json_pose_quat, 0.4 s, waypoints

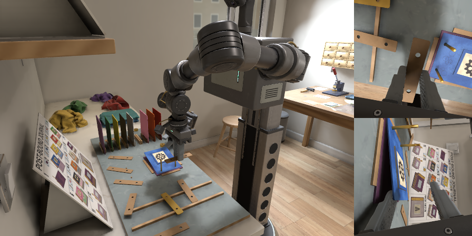R 411 -65 886, 82 56 -12, 0 21 98, 54. L 443 127 929, 0 1 -100, 1 -100 -1, 23. Base. Camera 790 785 1371, -43 -83 -36, -88 47 -1
{"right": {"position": [0.411, -0.065, 0.886], "rotation": [0.360, 0.289, 0.690, 0.557], "gripper": 0.054}, "left": {"position": [0.443, 0.127, 0.929], "rotation": [0.003, -1.000, -0.003, 0.000], "gripper": 0.023}, "base": [0.000, 0.000, 0.000]}

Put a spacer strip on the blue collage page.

{"right": {"position": [0.402, -0.082, 0.906], "rotation": [0.360, 0.290, 0.687, 0.561]}, "left": {"position": [0.453, 0.083, 0.919], "gripper": 0.000}, "base": [0.000, 0.000, -0.001]}
